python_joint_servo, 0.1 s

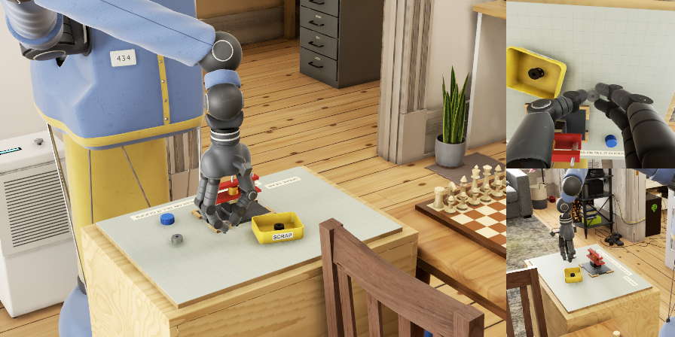R joints 120 19 -126 95 -63 26 -110, 815 -73 70, 0 0 -100, 6 -100 0, 11, tips 0 -17 176, 15 17 178, -15 17 178. Torso joints 526. Camera 2249 -755 894, -81 42 -41, 47 88 -1
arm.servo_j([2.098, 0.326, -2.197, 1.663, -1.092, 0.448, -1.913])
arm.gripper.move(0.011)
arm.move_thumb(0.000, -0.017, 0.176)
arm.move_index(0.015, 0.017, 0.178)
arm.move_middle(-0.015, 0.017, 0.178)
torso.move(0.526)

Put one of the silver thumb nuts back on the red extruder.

arm.servo_j([2.160, 0.295, -2.185, 1.729, -1.072, 0.483, -2.097])
arm.gripper.move(0.000)
arm.move_thumb(0.000, -0.010, 0.173)
arm.move_index(0.015, 0.010, 0.176)
arm.move_middle(-0.015, 0.012, 0.176)
